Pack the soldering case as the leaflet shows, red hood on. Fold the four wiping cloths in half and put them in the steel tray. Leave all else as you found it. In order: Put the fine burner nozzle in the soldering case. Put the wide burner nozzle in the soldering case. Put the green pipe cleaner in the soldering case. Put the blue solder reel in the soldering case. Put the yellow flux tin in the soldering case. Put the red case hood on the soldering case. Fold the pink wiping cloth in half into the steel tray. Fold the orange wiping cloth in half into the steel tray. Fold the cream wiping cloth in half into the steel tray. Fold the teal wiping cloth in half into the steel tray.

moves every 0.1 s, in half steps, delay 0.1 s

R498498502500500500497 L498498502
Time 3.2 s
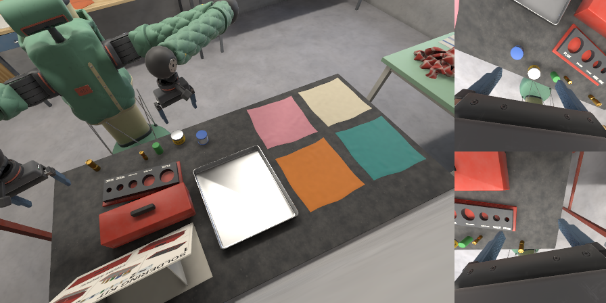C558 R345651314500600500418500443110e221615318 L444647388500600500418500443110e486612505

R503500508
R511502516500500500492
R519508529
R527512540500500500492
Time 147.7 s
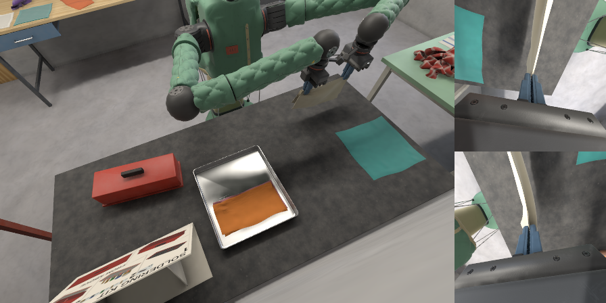C558 R565661420496599509539510409003e445628384 L609661439496599510461489591002e679618537

R436498459507500503500 L438496458504500501500
R438496458507500503500e443510498 L435496457507500503500
R436496459505500503500e434484504 L436496459507500503500
R436496459505500503500e436476507 L438496458507500503500
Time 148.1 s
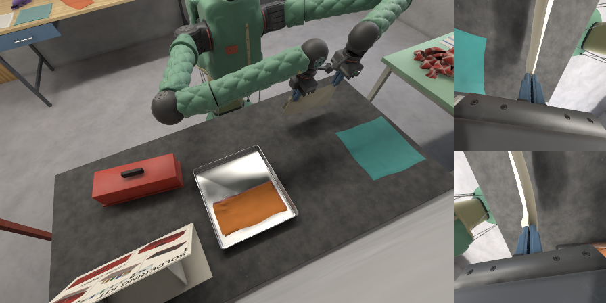C558 R552660412494599514539515409003e432628384 L597661430494599514461485591002e674614522

R436496459507500503500e438496505 L438496460505500503500
R438496458507502503500e446510503 L438496458505500503500
R437496456507502503500 L435498457507502503500
R438498458505500503500 L438498458e460494422
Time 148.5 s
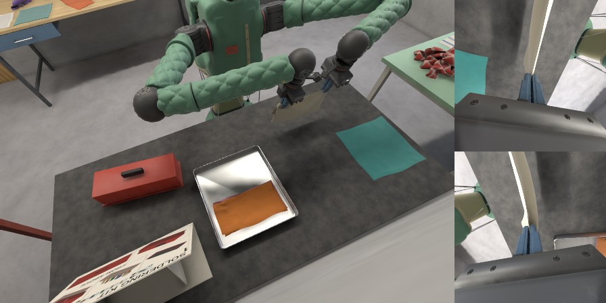C558 R540660403492598518538520410003e418627386 L584661421492598518461480590002e667612507

R438498458505500503500e450508507 L438496460504500501500e459492426
R436496460507500503500e448484513 L438494458505500503500e457494426
R438494460507500503500e449484513 L438496458507500503500e454500425
R440494458505500503500e455500510 L440498460507500503500e453502427
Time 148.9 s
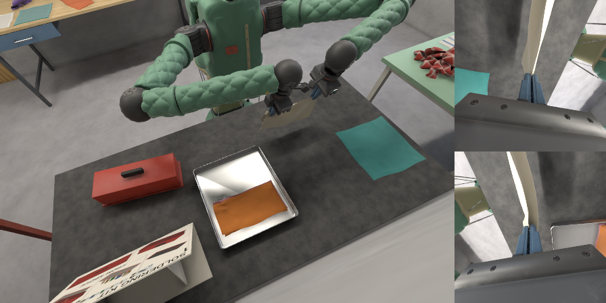C558 R528660395491597522537524410003e409626387 L573660413491597521462477590002e660610497

R440498458505500503500e459514507 L440498458505500503500e451504427
R438498458507500503500e457498512 L440498458505500503500e449506430
R438496460507500503500e460482515 L438496460505500503500e447506430
R438494460505502503500e462488515 L438496460507500503500e445508430
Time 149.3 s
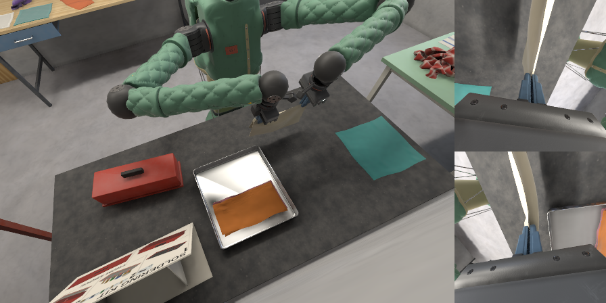C558 R514660385489596527537529412003e396623392 L559660403489596526463471588002e649609481

R440496460505500503500e467506510 L440496458505500503500e443510433
R440498460505500503500e470498511 L440498458505500503500e442512435
R442496459507500505500e472484515 L442498459505502503500e440512437
R440494460e474484515 L440496460507502503500e438514436
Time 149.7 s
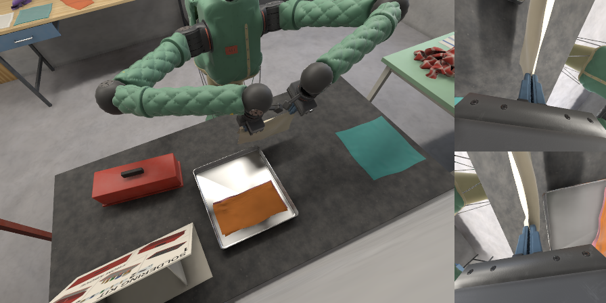C558 R501660376487594531536533413003e387621395 L546660394488594530464467587002e637609469

R440496460505500503500e476482514 L440496460507500503500e436516438
R440496460505500503500e480484514 L440496460505500503500e435516440
R440494460507500503500e484486511 L440498460505500503500e433516443
R440496460507500503500e484482513 L442496459505500503500
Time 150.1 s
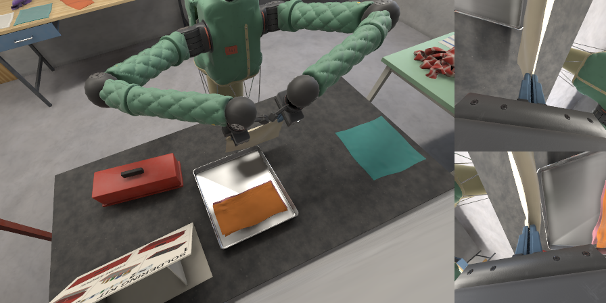C558 R490660368486593534535537414003e382618399 L535660386486593534465463586002e628609461

R442496459505502503500e490478512 L442496459505500503500
R442496461505502503500e494474511 L442498461505500503500
R445496463505500503500e495486507 L445498465505500503500
R449496466505500503500e501486504 L450498468504500501500
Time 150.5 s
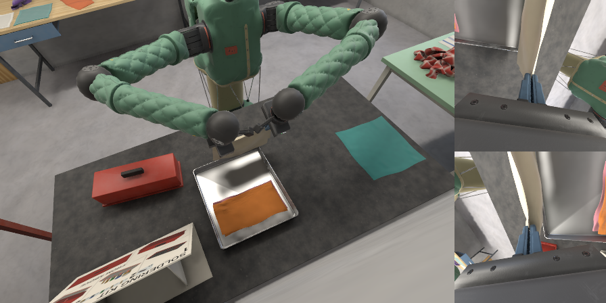C558 R478660359485591538534541415003e377613403 L522660377484591538466459584002e615611452

R456500471505500505500e505486503 L456502471504500501500
R461498474505500503500e508490499 L461502472505500503500
R466502478505498503500e507504495 L466502478505500503500
R470504481504500501500e507512493 L471504483504500501500
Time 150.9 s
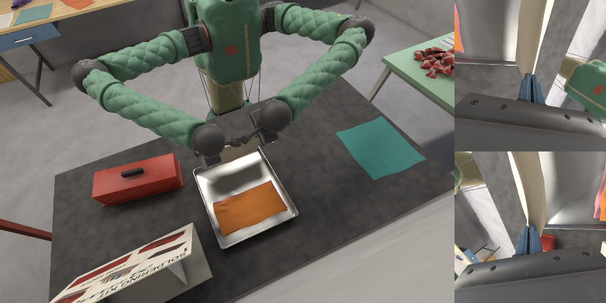C558 R467661352483589542533546417003e375609405 L512661370483589542467455583002e602614444

R480510491502500502500 L480512491
R490514500 L492516499
R499514504 L499514504500500502500
R501512504 L501510504
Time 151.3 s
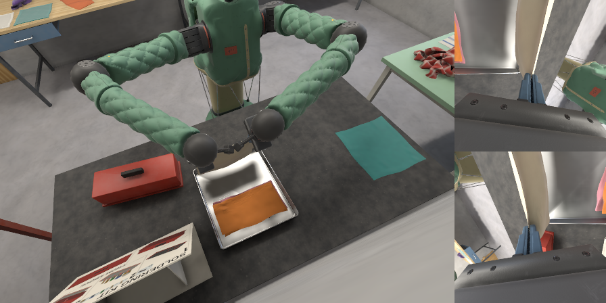C558 R463664350482588543533547418003e374611405 L508664368483589543467454582002e599616442

L501506504
hold
hold
hold
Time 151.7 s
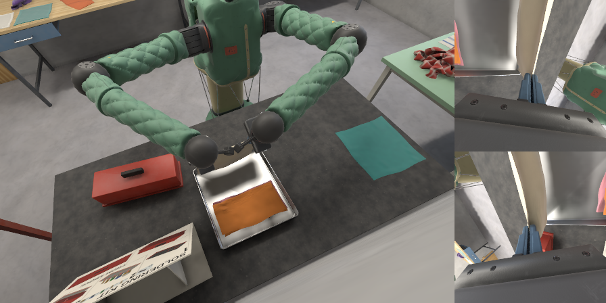C558 R463665350482588543533547418003e373612405 L508666368482588543467453582002e599617442

R503496504
hold
R503496504 L503496504
R505496505 L505496503
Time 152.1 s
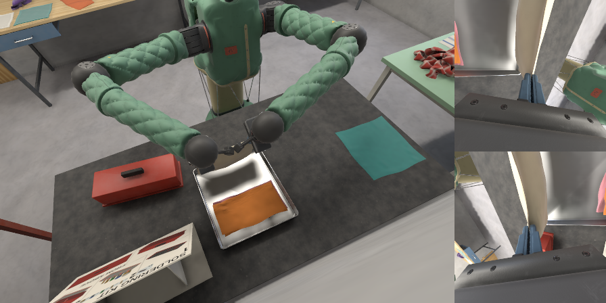C558 R463665350482588543533547418003e373612405 L508665368482588543467453582002e599617442

hold
L503498504
hold
hold
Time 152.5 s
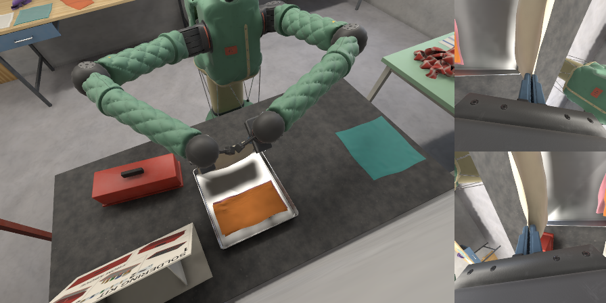C558 R464665350482588543533547418003e374612405 L508666368482588543467453582002e600617442

hold
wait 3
R500504502 L501502504
R500510502 L501510504
R500520502 L500522502
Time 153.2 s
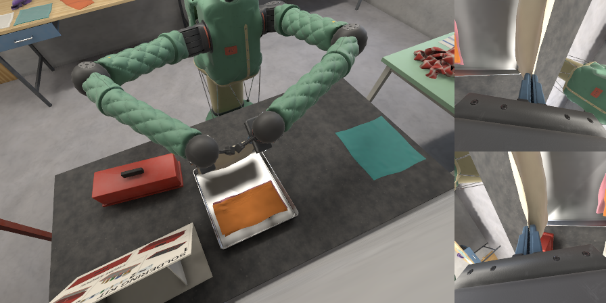C558 R464665350482588543533547418003e374612405 L508666368482588543467453582002e600617442

R502526502 L502528502e485522486
R502530500 L502530500
R504528497 L503526495
R506526491e524512484 L506526491
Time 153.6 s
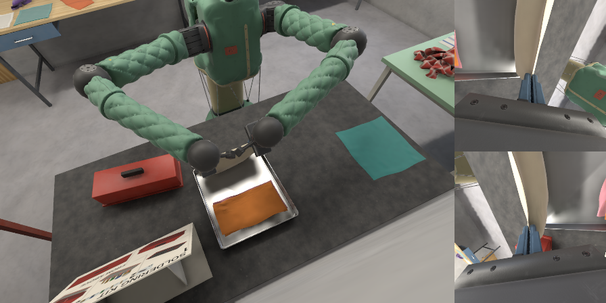C558 R464672349482588543533547418003e374615404 L508672368482588543467453582002e600621441

R510522486e529506483 L510524486
R511518482 L509522482
R509518480 L511520480
R509518480 L509518480
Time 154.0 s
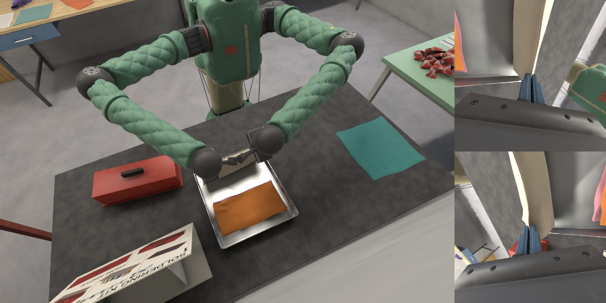C558 R465677346482588543533547418003e377615402 L510677364482588544467453582002e599624440

R509520480 L511518480
R511520482 L511520482
R511518482502500502500 L511520482502500500500
R511518482 L509520482e467522486
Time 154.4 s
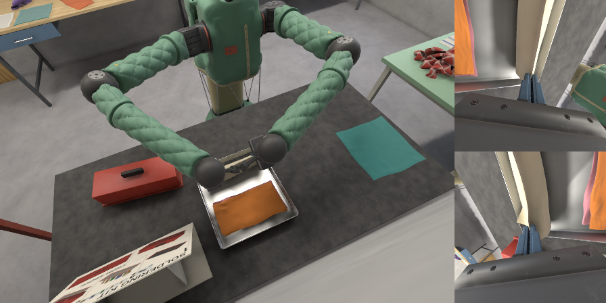C558 R467682341482588544533547418003e381618399 L512683359482588544467453582002e596628438

R511520480 L509520482
R509520480500500500500 L511518482500500500500
R509520482 L511520482
R509520482e539518479 L511520482500500502500
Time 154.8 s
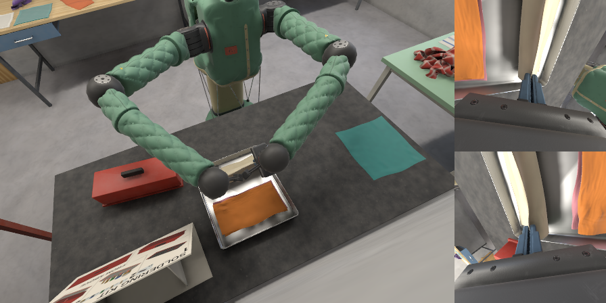C558 R469686337481588545533548419003e385619397 L513687355482588545467452581002e594629437

R511518482e539514481 L509522482
R511518482502500502500e543516480 L509520482502500500500
R509520482 L509520482502500500500
R509522480 L511520480
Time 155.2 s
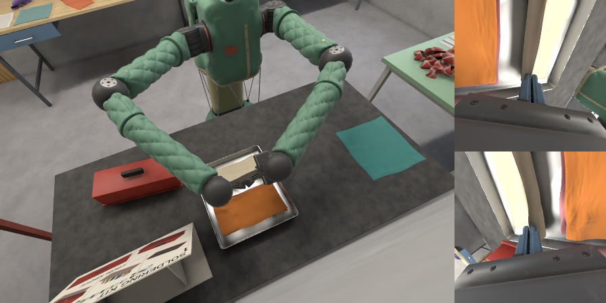C558 R471691333481587545533549419003e390621394 L515692351482587545467451581002e591633435

R509520482 L511520482
R509516484 L507518484
R508512488 L506514489500500500500
R505508491 L507508493
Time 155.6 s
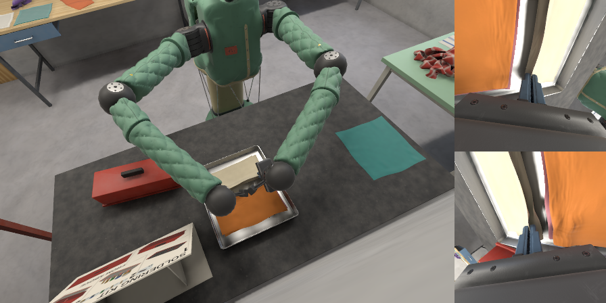C558 R473696328481587546532550420003e395624392 L517697346482587546467451580002e587638434

R503504495 L507504495
R502500498
L500500502
R502496502502500500500
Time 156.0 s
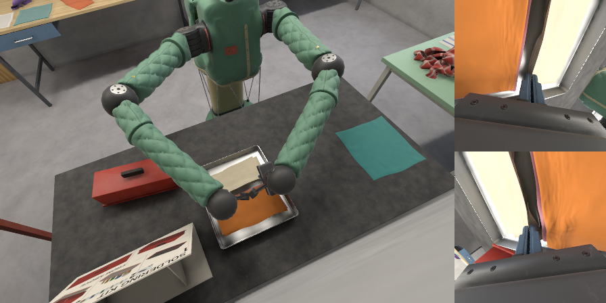C558 R473698327481587546532550419003e396625391 L518698345482587546467451580002e586639433

hold
hold
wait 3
R498496502
hold
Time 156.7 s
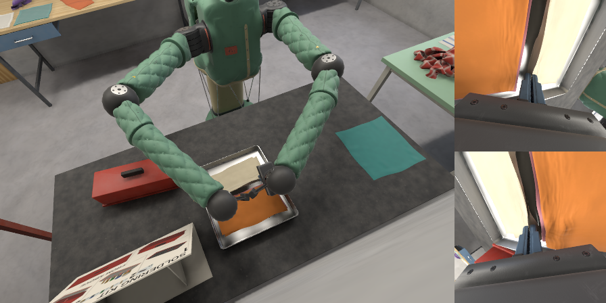C558 R473698327481586547533550420003e396625391 L518698345482587546467451580002e586639433

hold
hold
R500494502 L500496502
R502494498500498502500 L502494502502498502500
R503492493500496502500 L502492500502496502500
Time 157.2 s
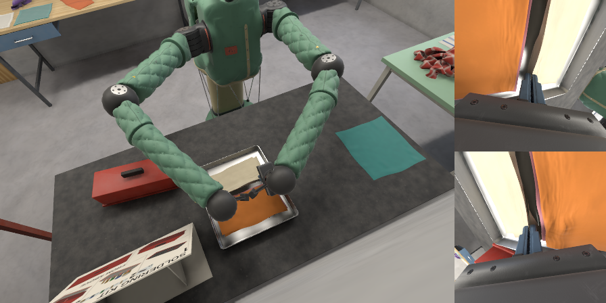C558 R473697326481586547533550420003e397625391 L518698345481587546467450580002e585639433

R505492493500494500500 L502492500500496500500
R503490491 L500492500500496500500
R503490491500496500500 L500490500500496500500
R503492493500496500500e533504490 L500492500500496500500
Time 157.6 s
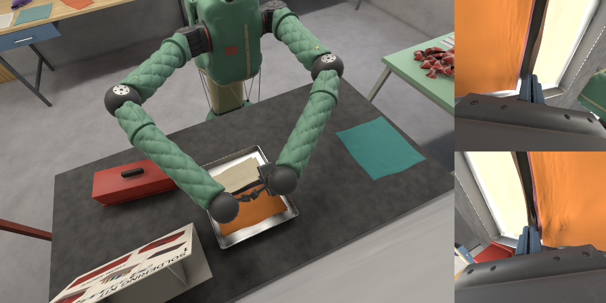C558 R474696324480586546535550421003e398625391 L518697344480586546465450579002e585639433

R504494497e531504491 L500494500
R502494500498498500500e525512490 L500496502500498500500
Re521516490
R500494502
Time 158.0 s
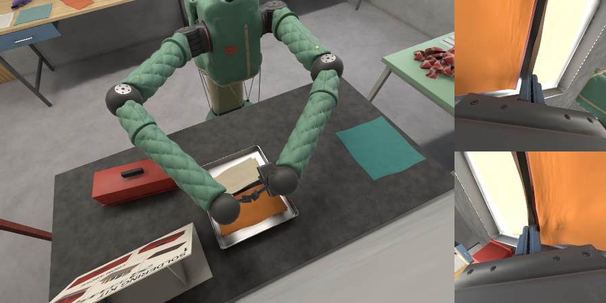C558 R474696323479587545537550421003e400624390 L518697343479586546463450578002e585639433

hold
L503496504
hold
R501496504 L501496504
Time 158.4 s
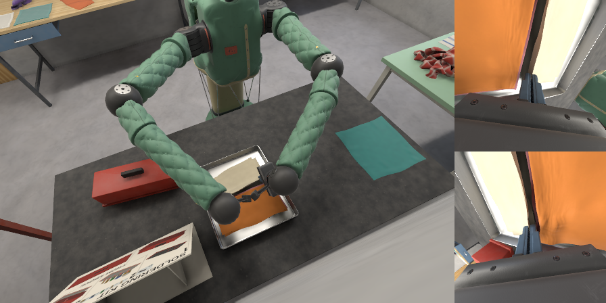C558 R474696323479587545537550421003e400624390 L518696343479586546463450578002e585639433

R499490508 L499490508498500500500e481504493
R496484513 L498484513
R493474519498502500500 L495472519498500498500
R492468524498502498500 L494468523498502498500
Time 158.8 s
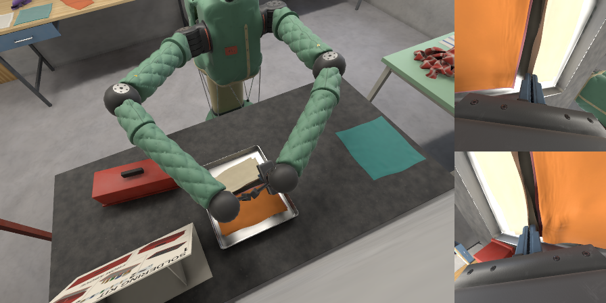C558 R474694324479587545537550421003e399623391 L517695345479587545463451579002e586637434

R491464528498502498500 L492464526496502499500
R491464528498500498500e489492506 L492466526
R493464528496502499500e489490506 L492466526498500498500
R492464526e489494506 L494466525498500498500
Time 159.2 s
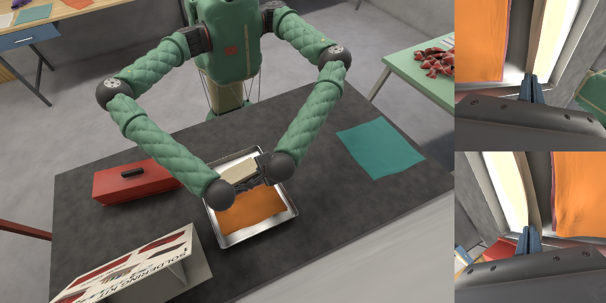C558 R472688329480588543536547420003e393620393 L515688349480588543463453580002e591632436

R490466526498502498500e489494506 L494466525498502498500
R491464528 L492466526498502498500
R491466528498500498500 L492466526496502499500e498488502
R491466528496500499500 L492466526496502499500e499484504
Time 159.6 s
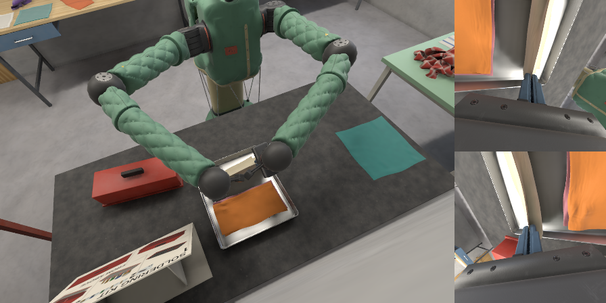C558 R469681335482589541536545418003e385616397 L514681354482590541464456582002e595626438

R491468528494502499500 L493468528496502499500
R489468530494502499500 L491468528495502497500
R489468532493502497500 L491470528493502497500
R487470533495502497500 L491470528493502497500
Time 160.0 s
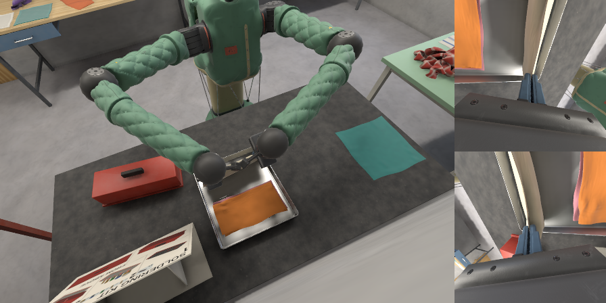C558 R468675340483591538536541416003e380614400 L512676359484591538464459584002e597622440

R489470530495502497500 L491470528494502499500
R489470530493502497500 L491470528494502499500e499482504
R489472532493502497500 L489472530493502497500e499484504
R488474535494502499500 L489474532e496486503
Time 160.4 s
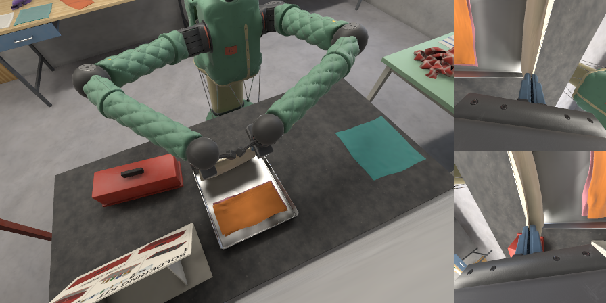C558 R465670347486593533535536414003e371613406 L509670365487593533465464586002e601615443

R489482530 L489482530498500498500e498496500
R491490528 L492490526
R494496521 L494496521
R495496515 L495498517
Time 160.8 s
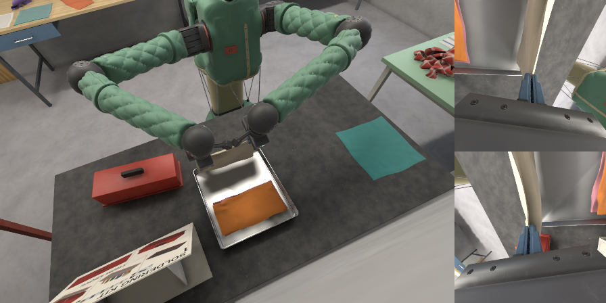C558 R463668352486594532535535413003e367613408 L507668370487594532464465587002e602613444

hold
hold
R501496504
L503496504498500500500
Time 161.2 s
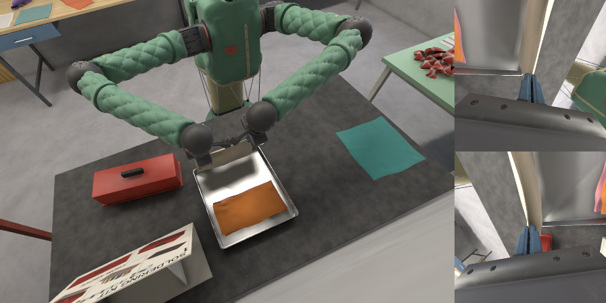C558 R462667353486594532535535413003e366613409 L507668371487594532464465587002e603613445

hold
hold
L500498502
hold
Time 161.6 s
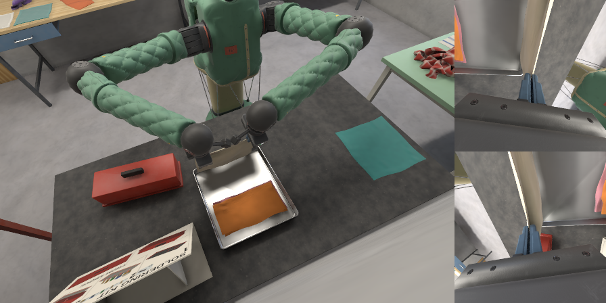C558 R462667353486594532535535413003e366613409 L507668371487594532464466587002e603613445

hold
hold
hold
hold
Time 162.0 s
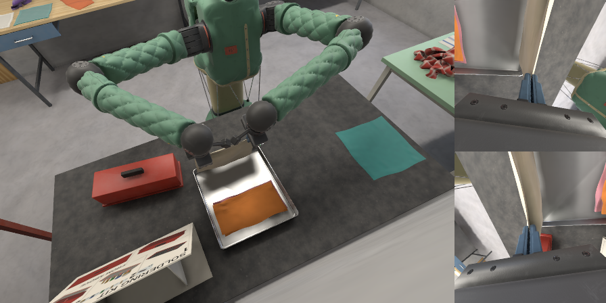C558 R462668353486594532535535413003e366613409 L507668371487594532464466587002e603613445

hold
hold
hold
hold
R503502504 L503502504
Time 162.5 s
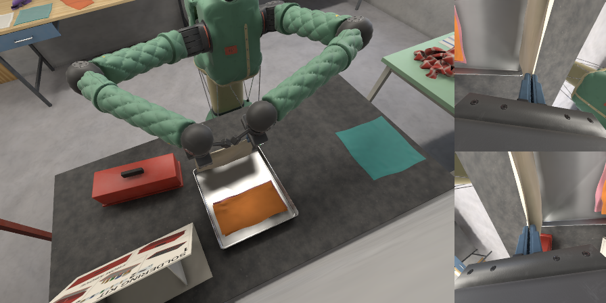C558 R462668353486594532535535413003e366613409 L507668371487594532464466587002e603613445

R505508503e513502492 L504508501
R506514501e514506489 L506514499
R508516497e518508487 L508518497
R510518490e523510482 L511518492
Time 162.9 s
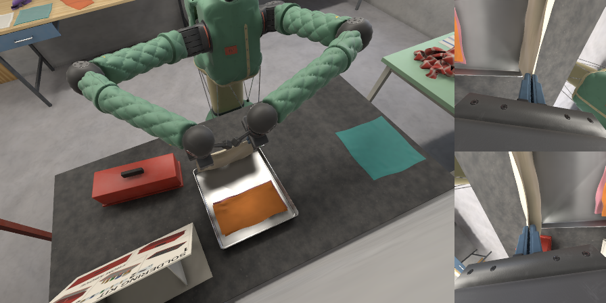C558 R463671353486594532535535413003e367614408 L508671371487594532464466587002e604615444

R511514484502500500500e529510479 L512514486502500502500
R511510480e533506478 L511508482
R511508480502498502500 L509508482502500502500
R511504480502498502500 L511506482502498500500
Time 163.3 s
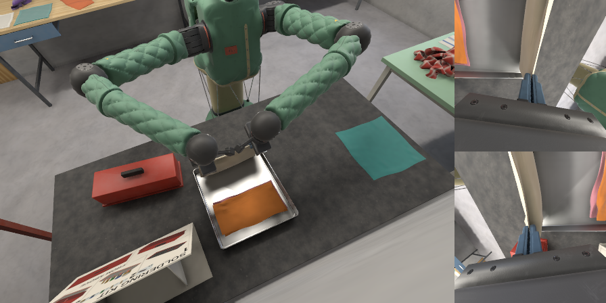C558 R465674349486593534535536414003e370614406 L510674367486593533465464586002e603617444

R511506480 L511508482502498500500
R511508480502500502500 L511510480502500502500
R509512480 L509512482504500501500e473524483
R509512482502498502500 L509512482504500501500
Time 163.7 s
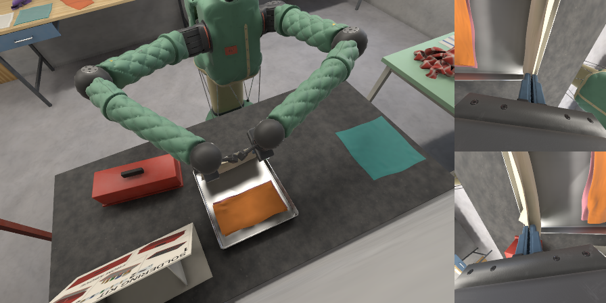C558 R467676344485592535535539415003e376615403 L512677362485592536464462585002e600620441

R509512484502500502500 L507512484502500502500
R509514484504500501500 L510514486502500502500
R509514482 L509514484502498502500
R509514482502498502500 L509514484502500502500
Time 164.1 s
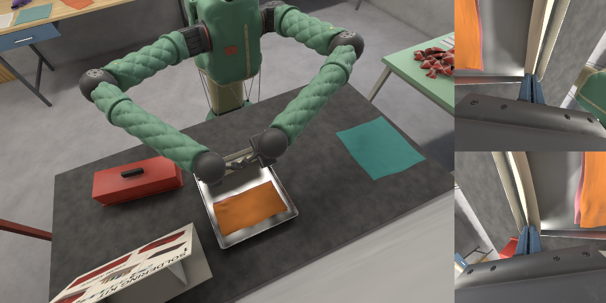C558 R469680339484591538535541416003e380616400 L513680358484591538464459584002e598624440

R509512484502500502500 L509514484502500502500
R507514484503500504500e541510479 L509514484502500502500
R509514484502500502500e541512479 L507514484504498501500
R509514484502498502500e541514479 L508516486
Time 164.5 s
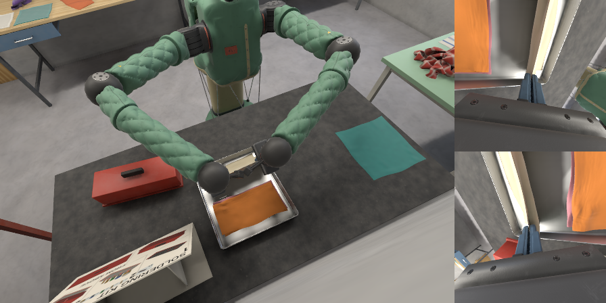C558 R471683335483590540535543417003e385617397 L515684354483590540465457583002e596627438

R507516484502500502500e537516481 L508516486502500502500
R508516486504500501500 L508516486502500502500
R508516486 L510518486504500501500
R508518486502500502500 L508518486
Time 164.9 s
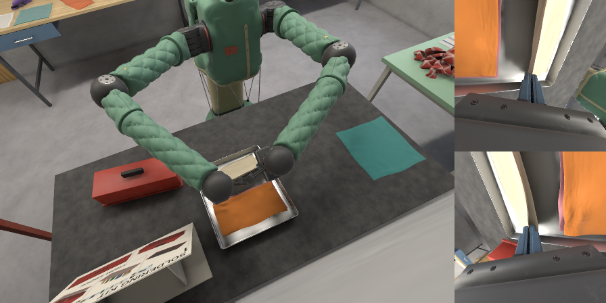C558 R472687332482589542535546418003e389618395 L516687351482589541465455582002e594630437

R506516487502500502500 L508518486502500502500e465526486
R508516488502500502500 L506516489502500502500
R508516488502500502500 L508516488502500502500
R508518486502500502500 L508518488502500502500
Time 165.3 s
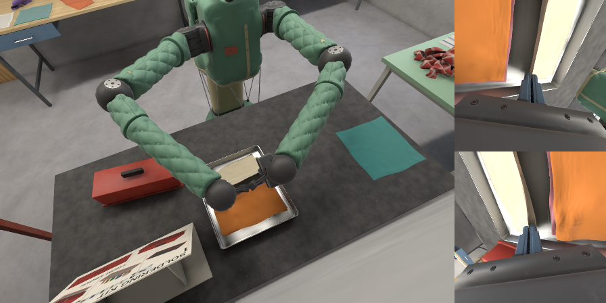C558 R473692329481588544534548419003e394621393 L518692347481588544465452581002e590634435

R506516487504500501500 L508518486502500502500
R506514489 L506516489
R505512491502500502500 L505512491502500500500
R503506495 L505506495502500500500
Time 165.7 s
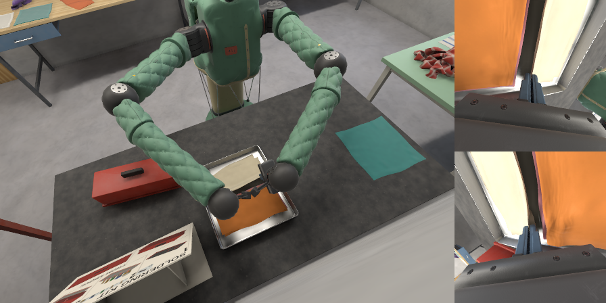C558 R474695326481587546534550420003e397624391 L519696345480587545466451580002e588637434

R504502497500500502500 L504504497
R502500500
hold
hold
